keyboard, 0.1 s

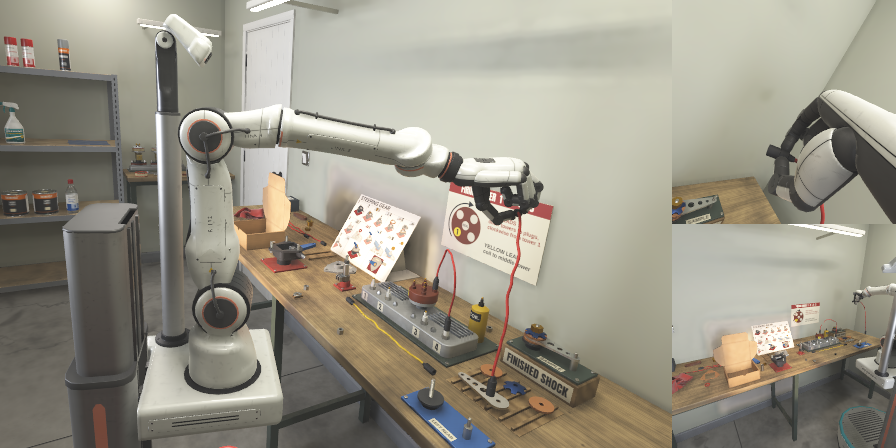R 428 215 927, 60 80 6, 80 -58 -16, 2, tips 26 50 154, 26 81 156, 9 64 89, -15 61 80, -31 60 72. Base. Camera 681, 2 27 96, 100 -8 0

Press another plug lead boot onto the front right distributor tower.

> a6 w9 k2 q3 l1 x2
